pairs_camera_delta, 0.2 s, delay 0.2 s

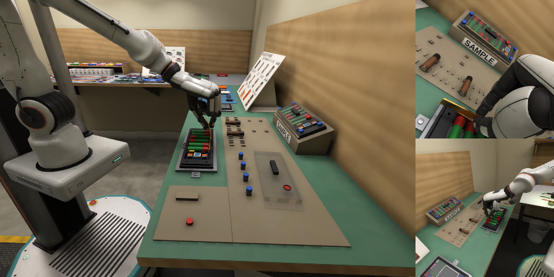R 3 -52 654, 17 88 45, 99 -13 -11, 0, tips 21 55 176, 24 75 178, 9 63 95, -14 59 84, -31 58 76. Base. Camera 1143, 1 -89 -46

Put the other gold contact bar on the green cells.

position x=-66 y=+20 z=-30 rotation rx=-0.2 ry=-0.3 rz=+0.7 thumb thumb_x=+0 thumb_y=+5 thumb_z=-2 index index_x=+0 index_y=-4 index_z=-1 middle middle_x=+0 middle_y=+0 middle_z=+0 ring ring_x=+0 ring_y=+0 ring_z=+0 little little_x=+1 little_y=+0 little_z=+0 | base forward=+0 left=+0 turn_left=+0.0
